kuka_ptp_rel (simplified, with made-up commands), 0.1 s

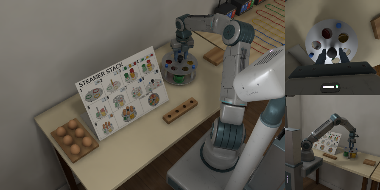R joints 58 43 39 87 -30 61 -162, 538 -314 120, 0 -1 -100, -50 -87 1, 42. Torso joints 535. Base. Camera -162 700 1187, 46 -48 -75, -72 -70 0

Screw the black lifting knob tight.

; hold
